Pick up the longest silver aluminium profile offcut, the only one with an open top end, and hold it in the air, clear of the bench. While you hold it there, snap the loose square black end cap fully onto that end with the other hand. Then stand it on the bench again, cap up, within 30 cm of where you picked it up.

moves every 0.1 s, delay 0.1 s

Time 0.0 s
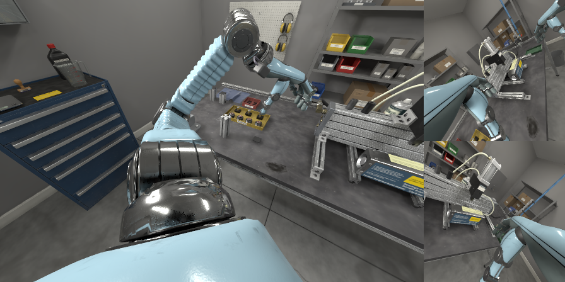C543 R618566277500600500597500524108t516523626i525655627m507655627r489656622l472656603e597523193 L556554350500600500403500476108t516477626i525345627m507345627r489344622l472344603e470563349

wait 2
Lr500512503l500503502
Lr499547501l502530515
Li501500500r500579477l507571508
Lr501575450l509587472
Lr501542453l504559448
Lr501512477l502522458
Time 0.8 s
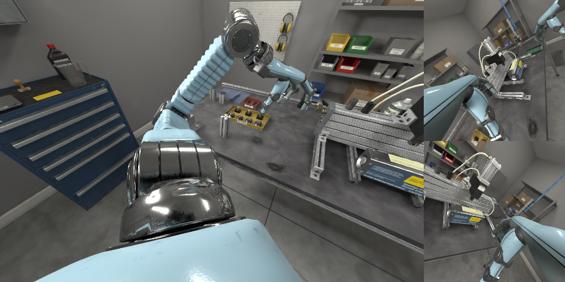C543 R618566277500600500597500524108t516523626i525655627m507655627r489656622l472656603e597523193 L556554350500600500403500476108t516477626i526345627m507345627r489424601l478417610e470563349

Lr501501496l501503482
Lr501501497l502500497
Rt500504500i500495500m500495500r500495500l500497502 L499500501t500497501i500505500m500505500r501501495l501500494
R501500503503499501500t500508502i500488500m500488500r500488500l501491503 L494504508501498499500t500489500i500512500m500512500
R502501508507499503500t500510501i500488500m500488500r500488500l500489502 L487508517501495498500t500489500i500512500m500512500
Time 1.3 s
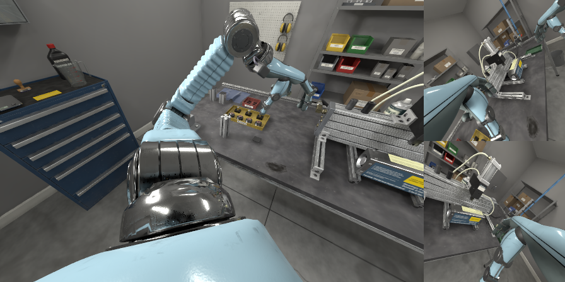C543 R618566278500600500597500525108t516525627i525652627m507652627r489653622l472654605e597523193 L556555351500600500403500476108t516475627i526348627m507348627r491437573l479439565e469565348

R503502512511498505500t500510500i500488500m500488500r500488500l500488500 L481512525501493496500i500512500m500512500
R503504516514497506500t500513500i500488500m500488500r500488500l500489500 L476515532502492496500t500489500i500512500m500512500
R504504517516497506500i500488500m500488500r500488500l500488500 L474517535503491496500t500491501i500512500m500512500
R504504517516497506500i500489500m500489500r500489500l500495500 L474517536503491496500i500511500m500511500
R504504517516498507500t500505499i500495500m500495500r500495500l500496500 L474517536503491496500t500494499i500505500m500505500
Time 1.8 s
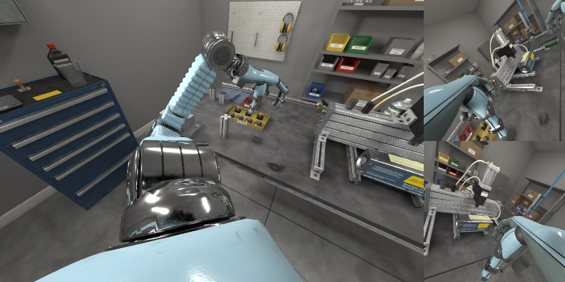C543 R620568287489597524595504530075t516540628i525631627m506632627r489632622l473633607e598532189 L544563368508600504408509462075t516460628i526369627m506368627r491437572l479439563e460579338

R505505518516498507500t500507500i500496500m500496500r500497500l500497500 L474517536503491496500t500493500i500504500m500504500
R505505518515497506500t500501500m500499500 L474517536503490496500t500499500
R504505517515497506500t500508501i500493500m500496500 L474517536503490495500t500492501i499507500m500507500r500500497l501500497
R504505518516497506500t500504500i500499500m500499500r500499500 L474517535503491495500t500496500i500501500m500501500r499500500l501500500
R504505518516498506500i500501500 L474517535503491496500i500499500r500500501
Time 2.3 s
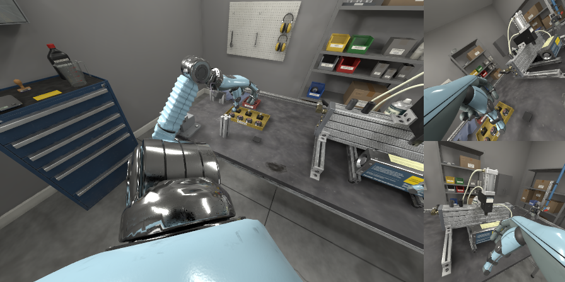C543 R621570298474583549593507537060t516548629i525623627m506626627r489628622l473630607e598543186 L530572388516598511417519447059t516452628i525377627m506376627r491437570l479439562e455588327

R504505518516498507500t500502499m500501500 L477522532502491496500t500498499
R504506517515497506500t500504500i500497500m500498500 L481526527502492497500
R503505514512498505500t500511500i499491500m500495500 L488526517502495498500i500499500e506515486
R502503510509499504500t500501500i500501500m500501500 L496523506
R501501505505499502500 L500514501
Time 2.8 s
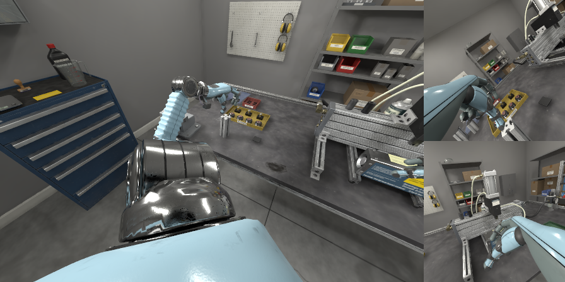C543 R623571307464566566590508542052t516554628i525621627m506624627r489627622l473630607e596553187 L520584402520597516426525438057t516448628i526374627m506374627r491437572l479439563e456594321

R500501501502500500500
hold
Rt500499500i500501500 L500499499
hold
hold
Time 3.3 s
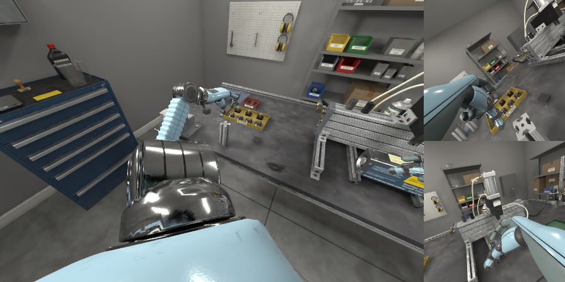C543 R623572309462562568590507543057t516552628i525626627m506626627r489627622l473630607e596555187 L520588403520597517426526438057t516448628i526374627m506374627r491437572l479439563e457596319

hold
L500499499
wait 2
L497499487t500498500i500503500m500502500
L494499474t500496500m500503500r499500499l501500499
L492504468t500498500m500502500r499500500l501500500
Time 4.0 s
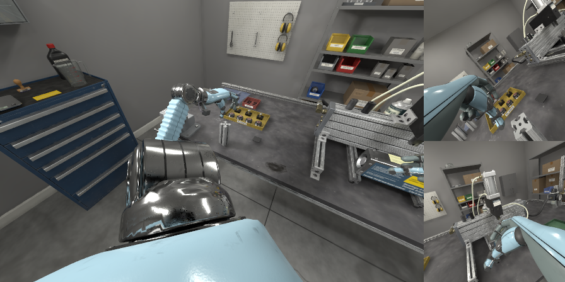C543 R623572309462562568590507543058t516552628i525626627m506626627r489627622l473630607e596555187 L518587397519597517426526438053t516446628i526376627m506376627r491437572l479439563e455597315

L493511469t500494500i500503500m500504500r500500498l501500498
L496522481t499500500i500501500m501500500r500499500l501500500
L499530493t500501500r500500501
L499530498i500499500m500498500r500500501e507511482
L500525499
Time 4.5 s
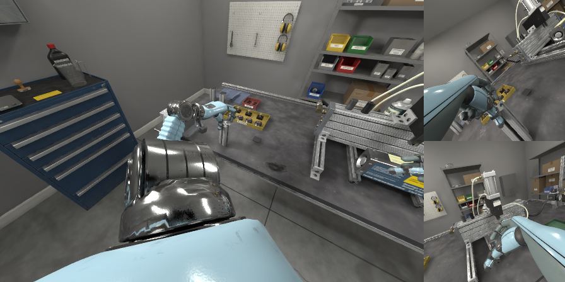C543 R623572309462562568590507543058t516552628i525626627m506626627r489627622l473630607e596555187 L516599388520597517426526438051t516445628i526378627m507377627r491437572l480439563e455604301

L500514499
hold
L500500500
hold
hold
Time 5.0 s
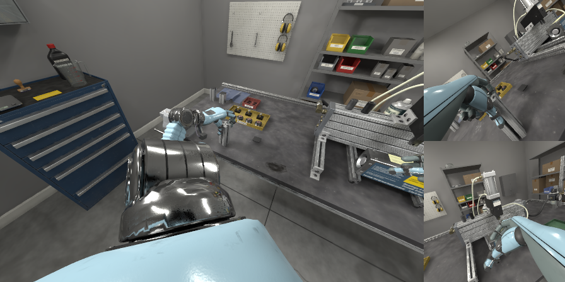C543 R623572309462562568590507543058t516552628i525626627m506626627r489627622l473630607e596555187 L517603388520597517426526438051t516445628i526377627m507377627r491437572l480439563e455605299

hold
Lt500495499i500505500m500505500
hold
Lt500495499i500505500m500505500
Lt499500500i500505500m500505500
Li500501500m500505500
Lt500496500i500502500m500502500r500500499
Lt501485499i499506500m500505499r500500497l500500497
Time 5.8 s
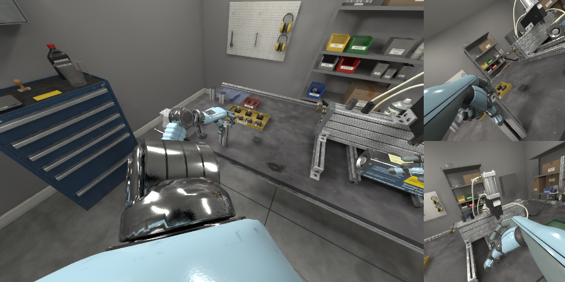C543 R623572309462562568590507543058t516552628i525626627m506626627r489627622l473630607e596555187 L517603388520597517426526438041t516441627i526383627m507384627r491437572l480439563e456605299

Lt501478497i499511499m500509498r500501496l501500496
R500500501501500501500 L500492500t501479496i499513498m500512497r499500496
R501501504504500502500 L500479499t501478495i498518497m499517496r499500496l501500496
R502502507507499503500 L505466497500499500500i498518497r499500496
R502503510509498504500 L515457493r500500496l501500497
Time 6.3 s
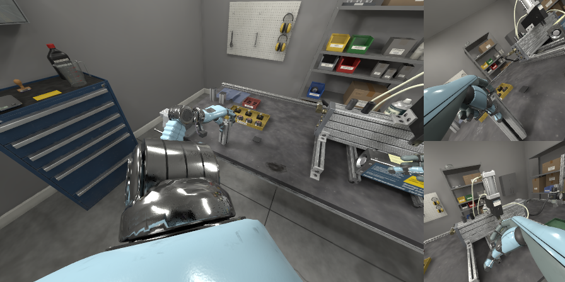C543 R623572311461559571590507544058t516552628i525626627m506626627r489627622l473630607e595558188 L517597388519597516426525438033t516433627i525383628m506384627r491438566l479439558e454603303

R503504513510498504500 L527460488500499500500t502479495r500500496l500500497e510494526
R504505514511498504500 L538472484501498499500
R503505514512498505500 L545483482501498499500r499500496l500500497
R503504513512499505500 L548489480500498500500
R502504514511499505500 L549492479500498499500m500516496r500499498l501499497
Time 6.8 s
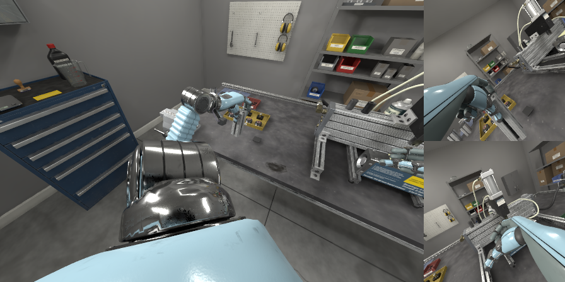C543 R624574319453539579587506549058t516552628i525626627m506626627r489627622l473630607e592565192 L536582381519597518429526435033t516433627i525384628m506384627r491438561l479439553e465602315

R502505515511498505500 L549492479501498499500e540507511
R503505514511498505500 L548492479501498499500r500498499l500499498
R503504514511498505500 L548492479501498499500
R501505516511498505500 L548493480500498500500
R498506519511499505500 L548492480500498499500r499498499
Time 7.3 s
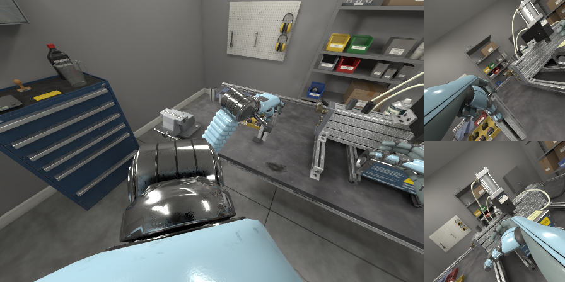C543 R625575328446517583584503554058t516552628i525626627m506626627r489627622l473630607e592564201 L563578370519596520432527432033t516433627i525384628m506384627r491437559l478438551e488604321

R494507521510499504500 L548492480501498499500
R487509524509499503500 L548493479
R481510526506499503500 L548492479500498499500
R477510525 L547492480500498499500
R476509522 L542493481501499499500
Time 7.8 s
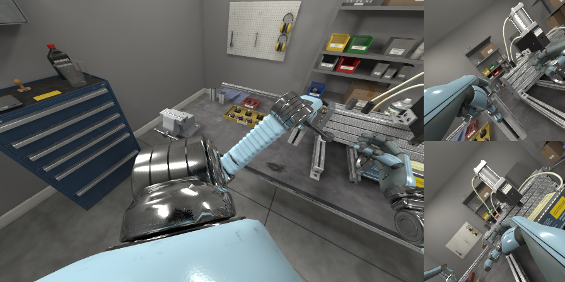C543 R618579340443500582582500557058t516552628i525626627m506626627r489627622l473630607e586568215 L591575359519596521436528429033t516433627i525384628m506384627r490435558l478438551e514600322

R477507519 L533494485501499499500
R479505517 L520496491
R482503516 L508498496
R485501513
R487500510
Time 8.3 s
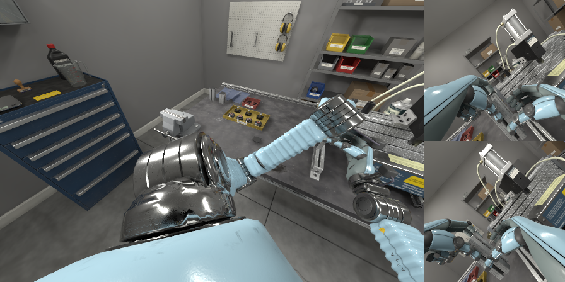C543 R607582351444500583583500556058t516552628i525626627m506626627r489627622l473630607e577576222 L604573354519596522437529428033t516433627i525384628m506384627r490435558l478438551e523598320

R492500506 L499499499
R497499502
R499499500
hold
hold
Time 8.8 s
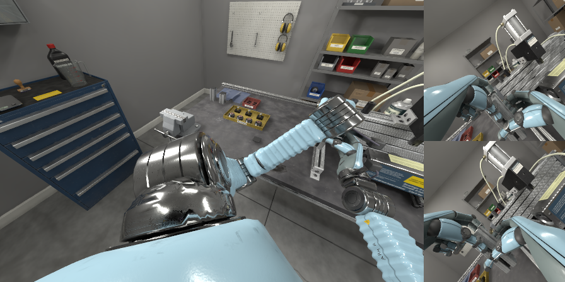C543 R604583353444500583583500556058t516552628i525626627m506626627r489627622l473630607e575577224 L603573354519596522437529428033t516433627i525384628m506384627r490435558l478438551e523598320

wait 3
R499499499 L499499499500499500500
hold
L500499499500500500500
hold
Rt500504500i500495500m500495500r500495500l500496500
hold
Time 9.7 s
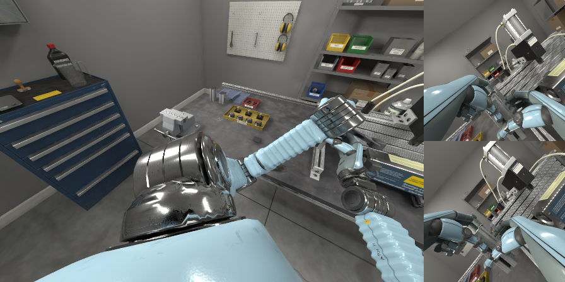C543 R604582353444500583583500556056t516553628i525625627m506626627r489626622l473629607e575578224 L603573354519596522437529428033t516433627i525384628m506384627r490435558l478438551e523598320

R500499499t500504500i500495500m500495500r500495500l500496500
Rt500504499i500495500m500495500r500495500l500496500
Rt500504499i500495500m500495500r500495500l500496500
Rt500504499i500495500m500495500r500495500l500496500
Rt500505499i500501500m500501500r500501500l500496500
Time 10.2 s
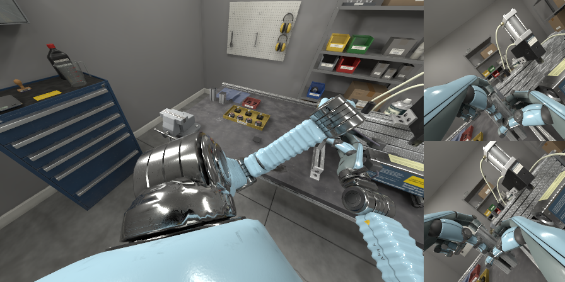C543 R604582353444500583583500556042t516560627i525618627m506618627r489619622l473622606e575578224 L603573354519596522437529428033t516434627i525384628m506384627r490435558l478438551e523598320

Rt500501500i500499500m500499500r499500500l500494500
Rt500508499i500494499m500497499r500498500
Rt501517498i499486498m500492499
Rt501525496i498482497m500490498r500495499
Rr500495499l500499500
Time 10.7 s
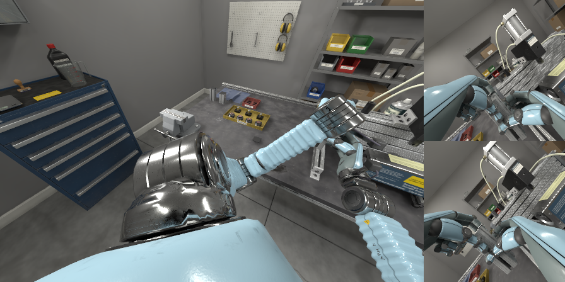C543 R604582353444500583583500556035t516566627i525617627m507617627r489619622l472617606e574578224 L603573354519596522437529428033t517434627i525384628m506384627r490435558l478438551e523598320

Rt502525493i498478496m500486497l500494500
Rt502525493r500494500
L499498500
Ri499479496m499487498l500498500 L499499500t501484497i499513498m500512498
Lt500495499i500505499m500504499
Lt500501500i500499500m500499500
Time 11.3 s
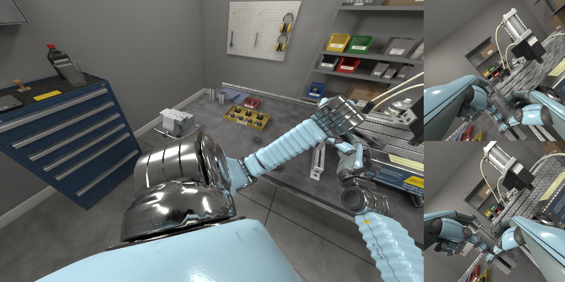C543 R604582353444500583583500556034t516566627i525616627m506616628r488617623l472615606e574578224 L603573354519596522437529428033t517434627i525383628m507384628r490435558l478438551e523598320

Lt499503500i500497500m500497500
Lt499505500i500495500m500495500
Lt499513500i500490499m500490499r500501506l501501505
Lm500492499r500501505l501501504
Lt500506500i500499499m500499499r500501509l502501508
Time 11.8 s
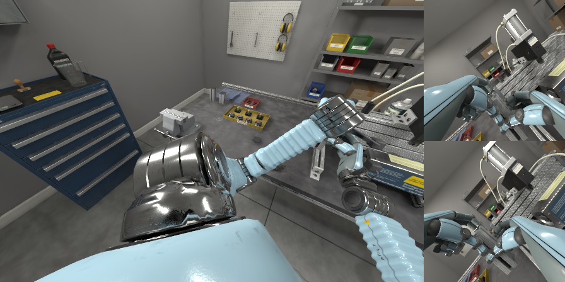C543 R604583353444500583583500556034t516566627i525616627m506616628r488617623l472614606e575578224 L603573354519596522437529428055t516445628i526373628m507374627r490436562l478439554e523598320

L500498499t500501500i500504500m500503500r500500505l501500504
L500486499r500499505l501499504
L499472500r500500503l501500502
L495462504499500501500r500500503l501500502
L488461511498498502500l501500502
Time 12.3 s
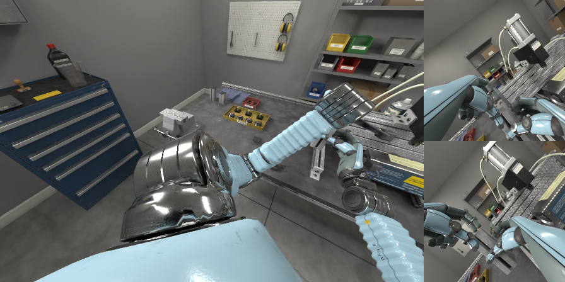C543 R604582353444500583583500556034t516566627i525616627m506616628r488617623l472614606e575578224 L602562355518596522437528428052t516446628i526377628m507377627r491436569l479439560e530592323

L477475523496497503500r500500502l501500502
L467493533494496504500
L463506536494496504500
L464515535495495504500
L468526530495495504500
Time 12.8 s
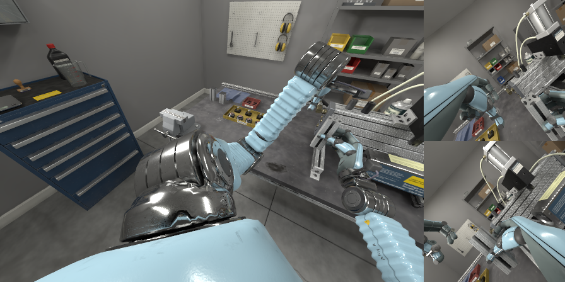C543 R604583353444500583583500556034t516566627i525616627m506616628r488617623l472614606e575578224 L585560371511599513441516421052t516446628i526377628m507377627r491436571l479439562e525588331

L472534526496496504500
L477540523497497503500
L480544520497497503500
L481546518497497503500
L480546518497497502500
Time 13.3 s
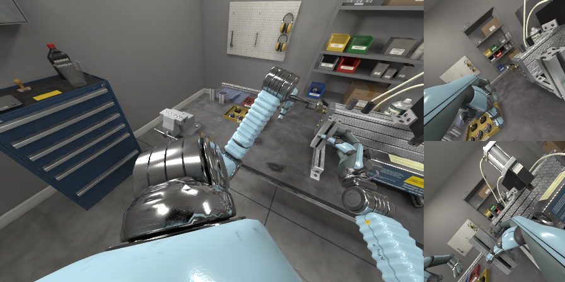C543 R604582353444500583583500556034t516566627i525616627m506616628r488617623l472614606e575578224 L572583383504600505445506417052t516446628i526377628m507377627r491436571l479439562e510598326

L480545518497497502500
L482544517497498503500
L485536514498498502500
L489526510499498501500
L494513504
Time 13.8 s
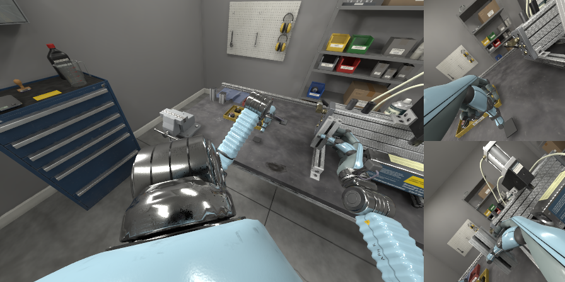C543 R604582353444500583583500556034t516566627i525616627m506616628r488617623l472614606e575578224 L563604392500600500448500414052t516446628i526377628m507377627r491436571l479439562e499605320

L498503500
hold
hold
L497508501
L494518502
L493527502
